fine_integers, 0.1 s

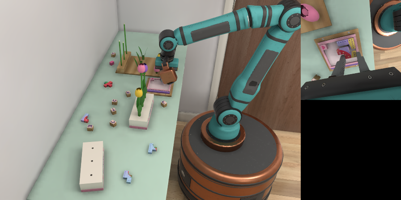R 374 160 55, 0 0 -100, -96 -29 0, 33. Base. Camera -112 1329 949, 34 -70 -63, -90 -45 0
37446,15987,5548,-25243,18701,20,3258,0,0,0

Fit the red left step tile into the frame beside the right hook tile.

37445,16056,5106,-25239,18700,22,2940,-19,-2,0
